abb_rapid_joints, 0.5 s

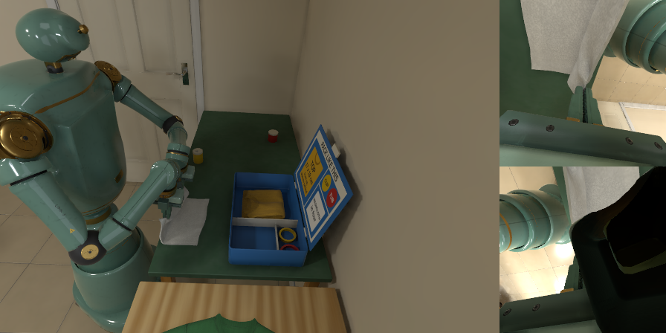R joints 31 19 -46 115 152 160 80, 341 -98 870, -13 5 -99, 99 -1 -13, 3. L joints 52 13 -71 101 156 165 91, 353 69 866, -11 26 -96, -99 0 12, 4. Torso joints 357. Base. Camera 615 -762 1597, 2 80 -59, 100 2 5
T_ROB_R: MoveAbsJ [31.4,19.1,-45.9,114.6,152.1,160.5,80.2], vmax, fine, tool0;
T_ROB_R: g_MoveTo 2.7;
T_ROB_L: MoveAbsJ [51.5,13.1,-71.5,101.0,155.8,164.9,90.7], vmax, fine, tool0;
T_ROB_L: g_MoveTo 3.6;
Set_torso [357.1];
Set_base [0.0,0.0,0.0];

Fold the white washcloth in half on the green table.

T_ROB_R: MoveAbsJ [17.6,19.8,-47.1,125.6,141.7,150.9,85.8], vmax, fine, tool0;
T_ROB_R: g_MoveTo 0.0;
T_ROB_L: MoveAbsJ [37.8,17.5,-71.4,115.0,146.6,154.9,101.2], vmax, fine, tool0;
T_ROB_L: g_MoveTo 2.9;
Set_base [-0.1,0.0,0.0];
